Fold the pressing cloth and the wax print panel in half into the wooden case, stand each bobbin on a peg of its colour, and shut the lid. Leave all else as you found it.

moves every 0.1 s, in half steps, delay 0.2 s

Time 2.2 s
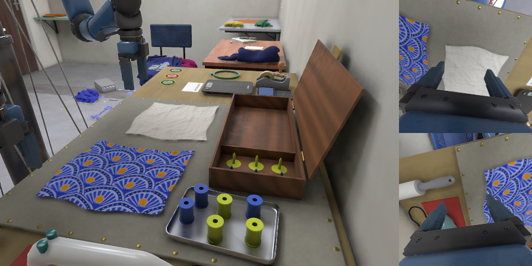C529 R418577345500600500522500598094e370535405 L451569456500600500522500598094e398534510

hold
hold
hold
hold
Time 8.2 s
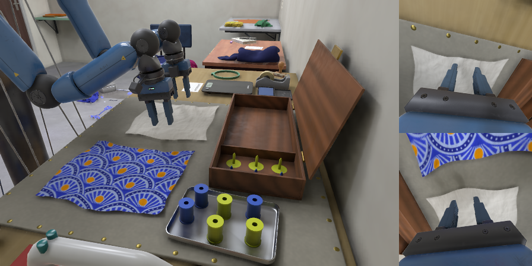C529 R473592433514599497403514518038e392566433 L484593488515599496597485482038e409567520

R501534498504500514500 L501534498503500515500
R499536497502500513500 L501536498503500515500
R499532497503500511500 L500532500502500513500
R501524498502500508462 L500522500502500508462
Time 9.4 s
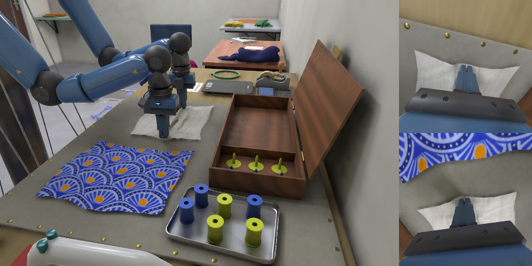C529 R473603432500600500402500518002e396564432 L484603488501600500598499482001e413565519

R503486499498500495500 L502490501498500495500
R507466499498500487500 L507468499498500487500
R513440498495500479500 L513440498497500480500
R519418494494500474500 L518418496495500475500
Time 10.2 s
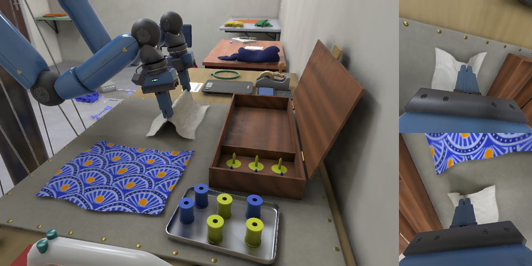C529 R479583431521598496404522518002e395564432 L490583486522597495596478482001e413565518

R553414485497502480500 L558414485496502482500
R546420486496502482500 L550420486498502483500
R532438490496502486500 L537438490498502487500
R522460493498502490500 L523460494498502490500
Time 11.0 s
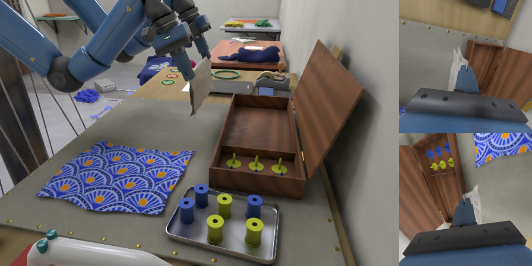C529 R495555426541591491411542519002e410554431 L508556481540591491589459480001e428553512

hold
hold
hold
hold
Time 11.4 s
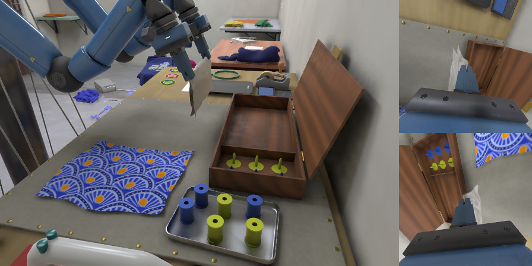C529 R495556426541591491411542519002e409554431 L507556481540591491589459480001e428553512

hold
hold
hold
hold
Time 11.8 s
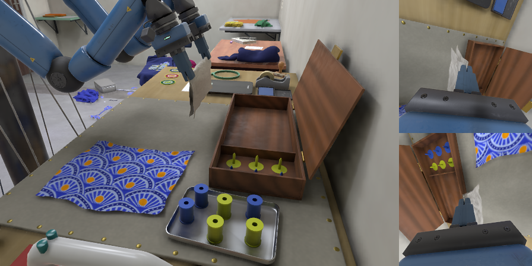C529 R495556426541591491411542519002e409554431 L507556481540591491589459480001e428553512

hold
hold
hold
hold
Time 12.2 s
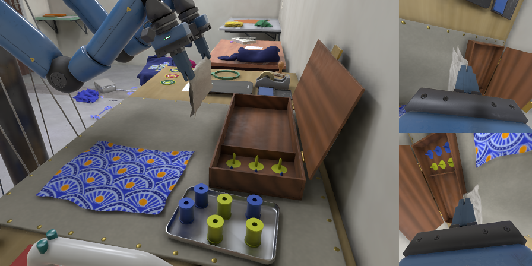C529 R495556426541591491411542519002e409554431 L507556481540591491589459480001e428553512

hold
R518500496499500497500 L518500496499500497500
R541500488498500495500 L540500489498500495500
R568500479498500490500 L568500482498500490500
R588502475498500487500 L590502476499500486500
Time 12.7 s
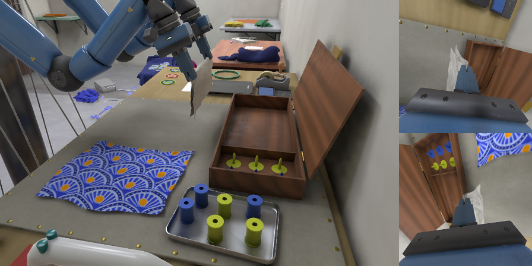C529 R498556426542590491412543519002e410553431 L510556481541591491589458481001e428553512

R602506471496500482500 L603506473497500480500
R609508470494502477500 L608508472494500477500
R608512472494502469500 L609512474493500471500
R604516474492500464500 L606516475492500464500
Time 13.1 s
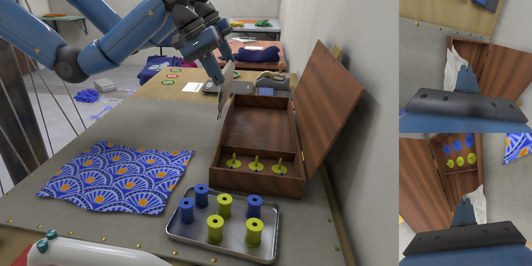C529 R518557420551586489416552518002e417546429 L530558475550586489584448481001e435546510

R599520476492500464500 L600520479491500461500
R595520476491500461500 L593522479491500461500
R589524477491500461500 L589524482493500462500
R581526480492502464500 L584526483493500462500
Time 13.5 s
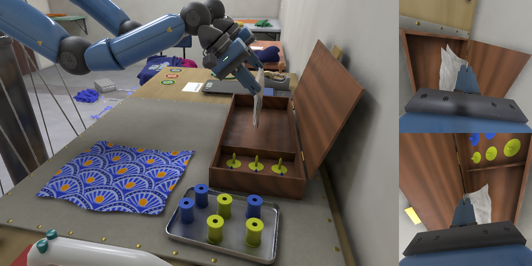C529 R541561414570570485432572515002e422540428 L553562470570570485568428485001e440540509

R558538485494502469500 L558538488494500469500
R532554492496500478500 L532554495496500478500
R503562499499498493500 L502562501499500493500
R478560504501500507500 L477562506502500508500
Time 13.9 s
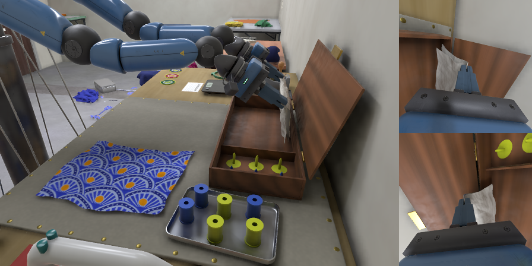C529 R556570411584551481451586511002e426533427 L569570466584551482549414489001e445532507

R462552507503500520500 L463552510504500518500
R461536509505500525500 L462534512505500525500
R462528507506500528500 L463528510506500528500
R461526509507500529500 L461526509506500528500
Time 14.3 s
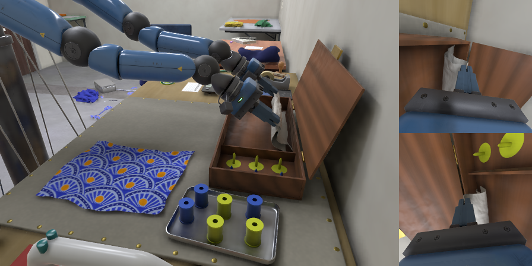C529 R550583412579559483442580512002e425535427 L563583468579559482558420487001e444534508

R460526508507500529500 L460528508506500528500
R460526508506500528500 L461526509507500529500
R460526506505500530500 L461524509508500527500
R461526509506500531500 L460524511506498526500
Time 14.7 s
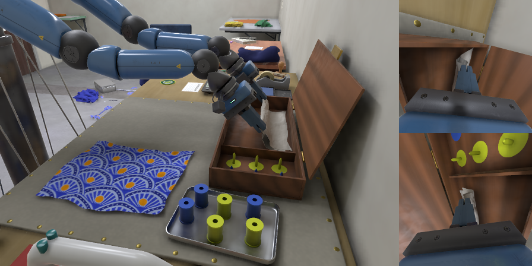C529 R543588414566574486428568516002e424536427 L555589469566573485572432484001e443535508

R461524509507500529500 L460524511506498528500
R461524509506500528500 L461524509506500528500
R467520507506500523500 L468520508506500523500
R475512505504500518514 L476516507504500518514
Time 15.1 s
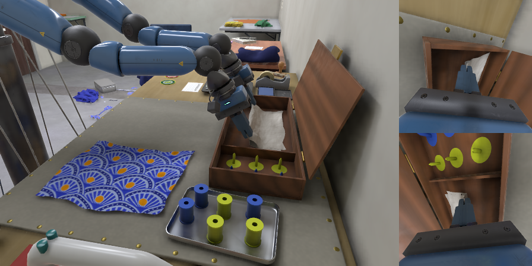C529 R534594416548587490415549519002e426534427 L547594471550586489584449482001e444534508

R486506501502500510500 L485506503503500511500
R493502501
hold
hold
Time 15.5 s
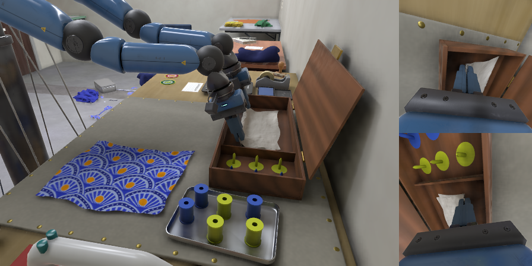C529 R529597417539592492410539520016e428531426 L542597472540591492589460480015e446530507

hold
R499482502501500503500 L497482501501500503500
R495462502501500507500 L493462501501500507500
R488438501502500510500 L488438501502500510500
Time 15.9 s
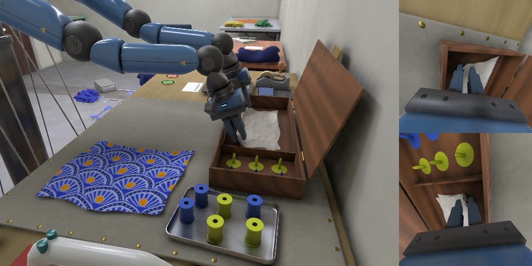C529 R529596417538592492410539520016e428531426 L542597472539592492589460480015e446530507

R478426495503500511500 L478426495502500513500
R457438475502502510500 L454440471502500513500
R434466453501502507522 L433466448501500512522
R421488440 L419486434502500510500
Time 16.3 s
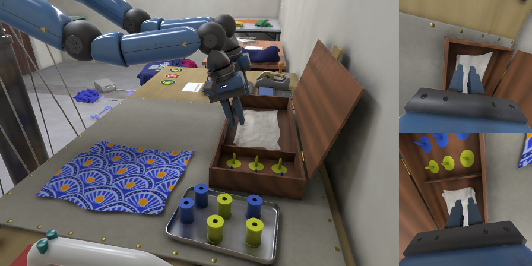C529 R524581415531595493407532521016e426533425 L536582470531595493593468480015e445531505

R417500435501500503500 L418498429502500508500
R417506435 L418506429502502505500
R417506435 L419506432502502505500
R419504436 L418504433501500507500
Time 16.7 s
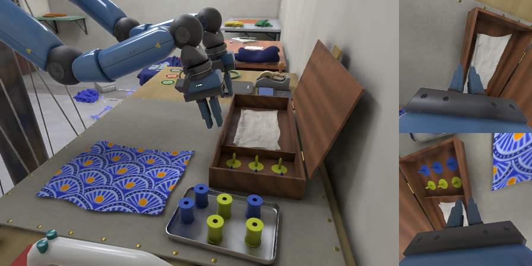C529 R509580403529595493407530521020e417545421 L521580457526596494594474479020e439536500

R417504435501500503500 L417502431501500507500
R417506435 L419504432501500507500
R419506436 L419504432501500507500
R419504436499500502500 L419502432501500507500
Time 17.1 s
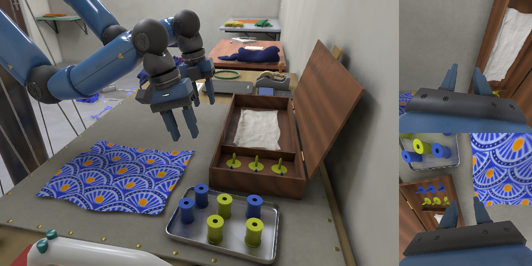C529 R488581387529596494407529521038e402557414 L500582440521598495595479479037e428542492

R419502436 L419504432502500508500
R420502437501500503500 L419504432
R420504437 L419502432502500505500
R418504438 L419504432501500507500
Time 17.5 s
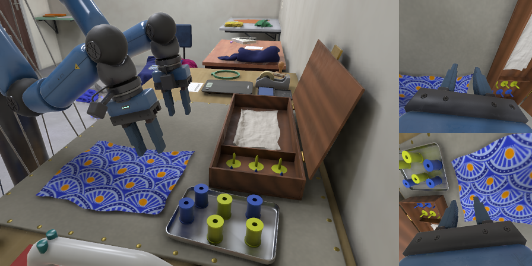C529 R470581373528596494406528521038e391563409 L482582424516599496596483479037e420542484

R420508441501500503500 L419506434500500509500
R425524453500500509500 L425524449502500513500
R435542470501500514500 L435542465503502515500
R455544487503502515500 L456544485503502515500
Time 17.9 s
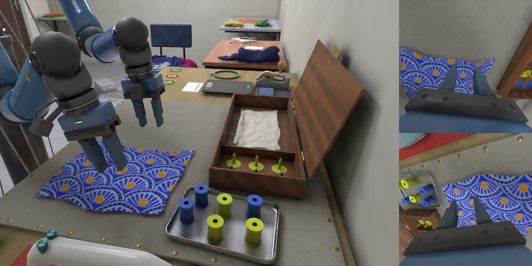C529 R452584360525597495406525521038e382566406 L464585411509600498597490478037e414540477

R476534498502502513500 L476532498502500513500
R490518502 L492518502
L498506504
L499500502499500502500
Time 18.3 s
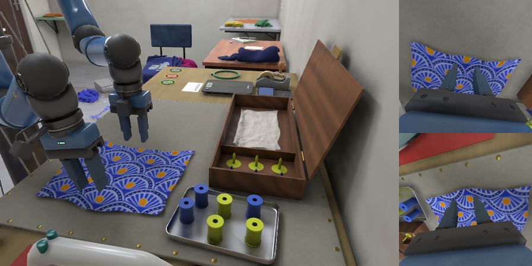C529 R446592359517599496404517522038e380568406 L458592409501600500598499478037e413539475

hold
L500498500
R502500501
R502508501500500504500 L500508500
R499518502502500508500 L500518500
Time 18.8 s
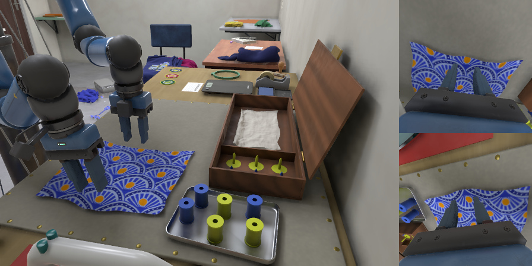C529 R446592359517599496404517522038e379568407 L457593409500600500598500478037e413539475

R498524499503498511500 L500524500
R500528500502498513500 L500526500
R500528500502500513500 L500526500
R500528500502500513500 L500526500
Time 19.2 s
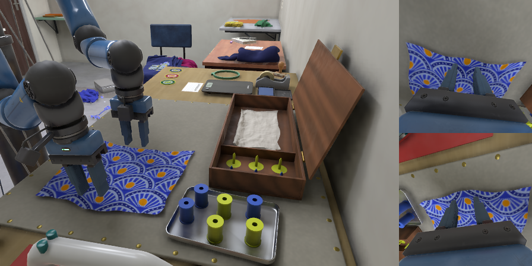C529 R446596359511599498403511522038e381567406 L457596409500600500598500478037e413539476

R500524500503500511500 L500522500
R500518500502500508462 L500518500500500500462
R498510499 L498510499
L497504501
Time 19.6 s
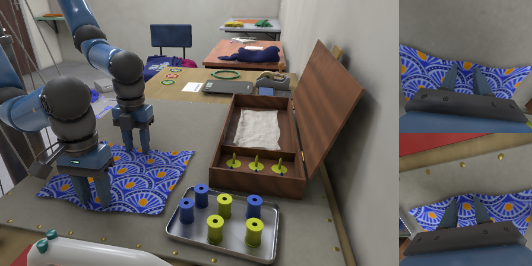C529 R446602359502600500402502522038e384566405 L458602409500600500598500478037e413539475

R499502502
R500502500
hold
hold
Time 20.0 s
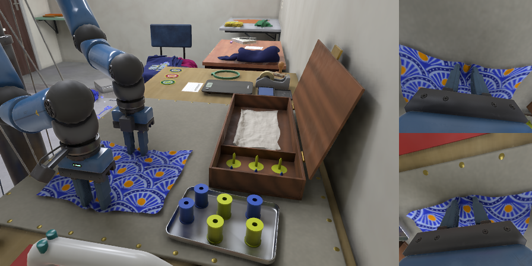C529 R446603359500600500402500522026e384565405 L457603409500600500598500478020e413539475

hold
hold
hold
R503488499498500495500 L502492501501500498500
R505472498497500489500 L506474501502500496500
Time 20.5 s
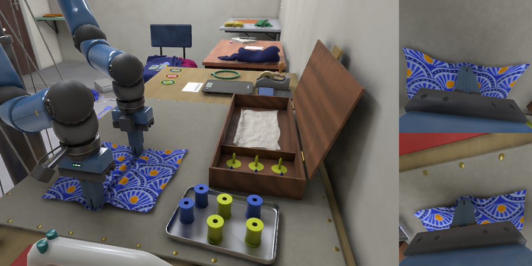C529 R446603359500600500402500522002e384565405 L457603409500600499598500478001e413539475

R509452500496500482500 L509452500499500493500
R514436503495500475500 L514434503498500492500
R526426511494500472500 L526426514498500487500
R541422522495500475500 L542422523497500485500
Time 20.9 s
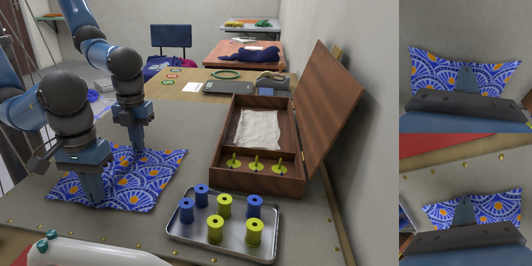C529 R447597359508600498403508522002e382566405 L459597408503600499597497478001e413540476

R557424533496500482500 L555428534497500485500
R567430540497500485500 L564432541498500483500
R570432544497500485500 L570434544499498481500
R568434543497500485500 L568432543497498480500
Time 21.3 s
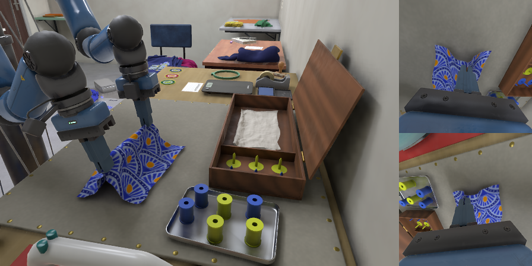C529 R458578364527596494406528521002e387564406 L469579414515599496596484478001e415542479

R566432542496498486500 L567430545496500482500
R565432544496498486500 L565432544496500482500
R563436543498500487500 L562436542496500482500
R557442537498500487500 L557444537498500483500
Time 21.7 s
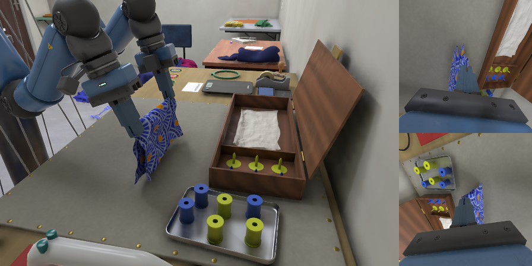C529 R471565373536593492409537520002e394561407 L483566423527596494594472479001e419541482

R542456527498500490500 L544458528499500488500
R527472517499500493500 L526472519499500493500
R512486507 L511484508
hold
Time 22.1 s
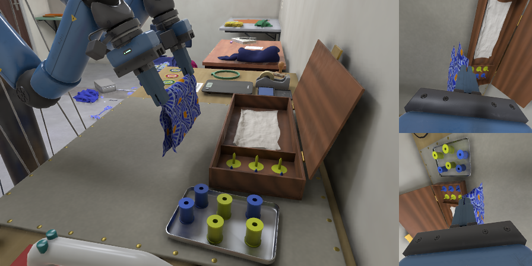C529 R484552381545589490413546519002e404555409 L496553431538592491590461480001e424539485

hold
L500500500
hold
hold
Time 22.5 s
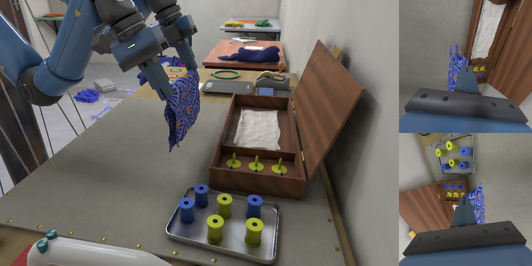C529 R485551382545589490414547519002e404554409 L496552432539592491589460480001e425539485

hold
hold
hold
hold
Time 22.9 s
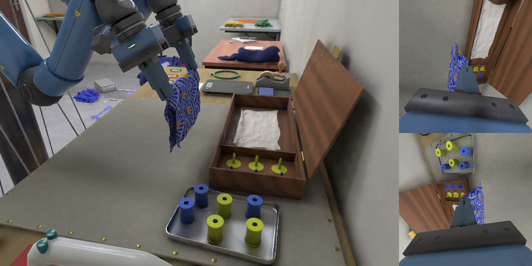C529 R485551382545589490414546519002e404554409 L497552432539592491589460480001e425539485

hold
hold
hold
hold
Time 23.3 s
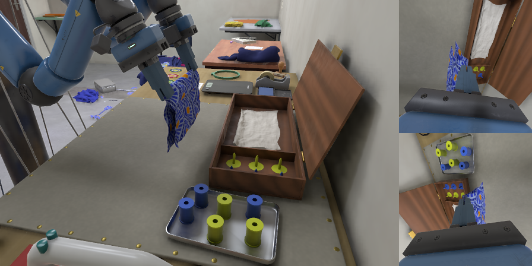C529 R485551382545589490414546519002e404554409 L496552432539592491589460480001e425539485

hold
hold
hold
hold
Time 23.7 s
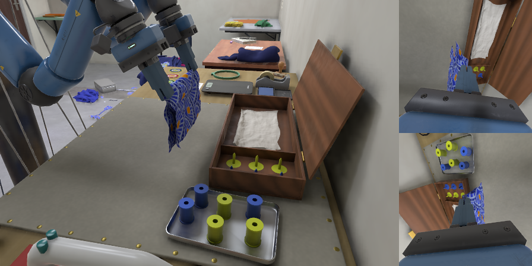C529 R485551382545589490413546519002e404554409 L496552432539592491589460480001e425539485

hold
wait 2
R513500514 L513500514499500497500
R531500530499500497500 L529500531498500495500
R551500550 L550500551498500495500
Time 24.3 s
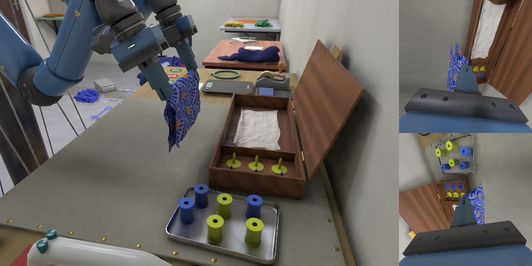C529 R485551382545589490414546519002e405554410 L497552432539591491589460480001e425539486

R564500566497500496500 L568500568498498495500
R575498576498500495500 L577502577498498492500
R578500578498500495500 L577502580498500490500
R578500575499500493500 L578500578498500490500
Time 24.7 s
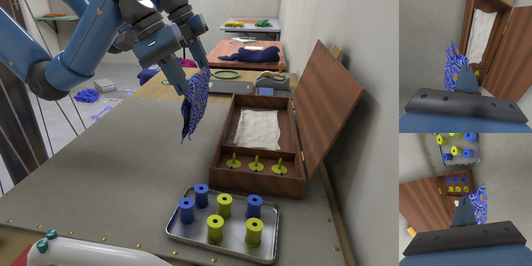C529 R495552392547588489414548518002e409552415 L507552442543590490588456481001e429540491

R579500574499500493500 L580500575498500490500
R588504565498500487500 L587504567497500485500
R596508554496500482500 L595508555496498478500
R602514534495500475500 L603514537494498472500
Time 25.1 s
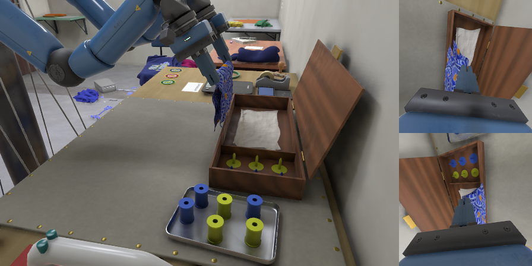C529 R515552411551585489417552518002e419544425 L527552461550586489584449482001e437540503

R606518514493500467500 L607516516493500467500
R603520494493500462500 L603520498493500462500
R596520481491502461500 L596520486492500460500
R585520477492502464500 L583518481492500464500
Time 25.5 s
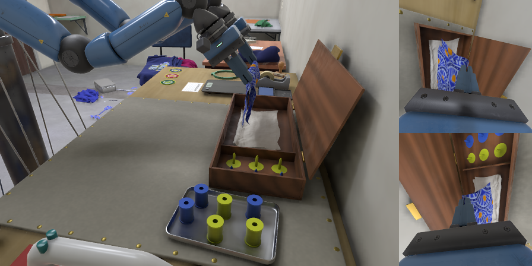C529 R536555418564575486426566516002e423539428 L547556468564575486574434484001e441538506

R575520479493500467500 L573518482495498468500
R555528482494500472500 L557528487494498472500
R527554487496502482500 L529554493496500482500
R500570496 L499570497
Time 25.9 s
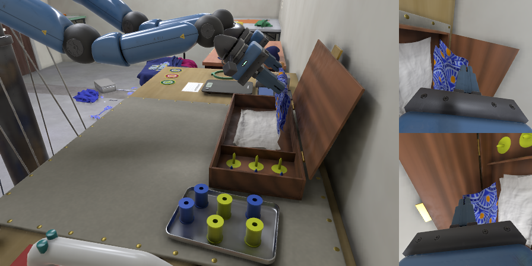C529 R555560414581555482446583512002e427531428 L567560464582555483554417488001e445530506

R475566500502500508500 L474564502502500508500
R458554502505500521500 L459554505505500521500
R455540503506500528500 L456540506505500525500
R454534505505500530500 L455534508506500528500
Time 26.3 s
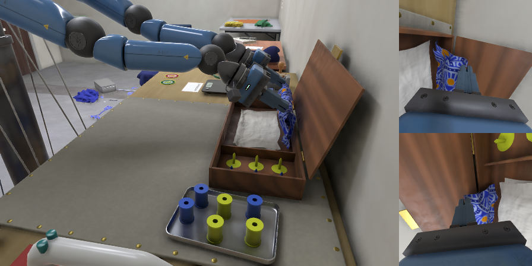C529 R557573414584551482450586511002e428530428 L568574464584551482550414489001e447528505

R456532506505500530500 L455534508506500531500
R456534506507500529500 L455534508506500531500
R456532506507502529500 L455532508507500529500
R454532505506502531500 L455530508507500529500
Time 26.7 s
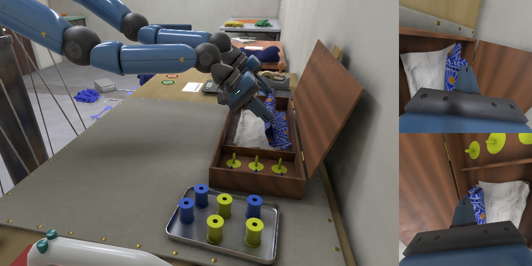C529 R547582416571568485433573514002e426534428 L559582466572568484566426486001e444533506

R454530505506500531500 L455530508506500528500
R455530508506500531500 L455530508506500528500
R455532508506500531500 L456532510507500529500
R460526506505500525500 L461526509506500526500
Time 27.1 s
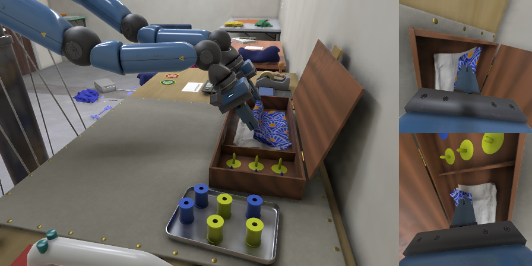C529 R538589418555583488419556518002e426534428 L549589468556582488580443483001e443534506

R470518505503500520500 L469518506505500521500
R480512503502500513514 L480510503502500513514
R490504502502500505500 L490504502
hold
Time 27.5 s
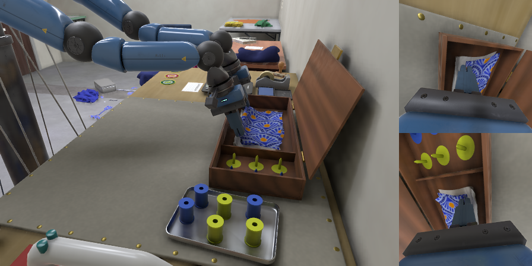C529 R529595420537593492409538520002e428530428 L540595470538592491590461480001e445531506

hold
L500500500
hold
hold
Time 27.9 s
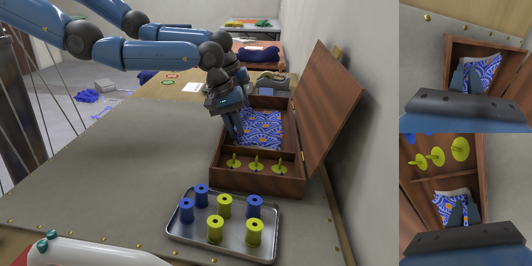C529 R528595420535593492409536520016e428530428 L540596470537592492590462481015e445531506

hold
hold
R496482500501500503500 L496480500501500503500
R491462500 L493460501502500505500
R486440497502502505500 L485440503502500508500
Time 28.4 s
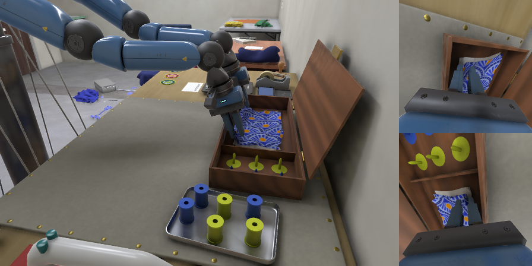C529 R528594420535593492409535520016e428531428 L540594470537593492591463480015e445531506

R481428490505508507500 L473428504503500511500
R479444466511518501500 L458442507
R477476442514526496526 L444470511501500503534
R476494430516530495500 L438490510
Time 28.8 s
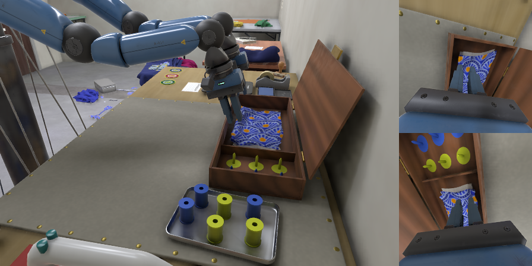C529 R525581418532595494409532525016e427532427 L536582471532595493592468480015e444532506

R479500430517532493500 L441496509498500499500
R480504431515532492500 L440500511
R480504431515532492500 L439500513
R479502430516532491500 L442500512501500498500
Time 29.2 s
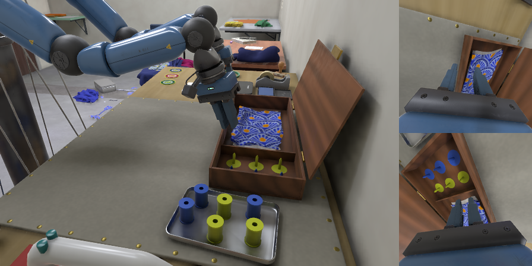C529 R519580401536593498421532552016e421539417 L521579473532594493592467480049e433548509

R479502430516532491500 L442500510
R479504430515530492500 L441500509501500498500
R480502428515530492500 L440498511499500497500
R479502430515532492500 L442500512
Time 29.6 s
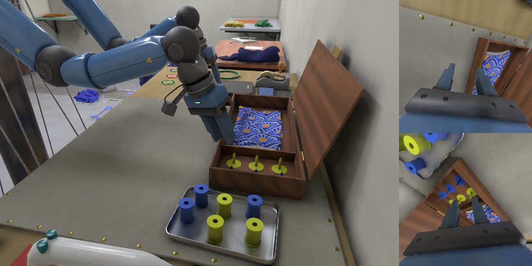C529 R515581385542591500438528573042e416543409 L508579476534594493592466480049e423557512

R479502430515532492500 L442500510
R481502429515532492500 L442498510500500500500
R481502429516532491500 L442498512499500497500
R479502430516532491500 L442498510
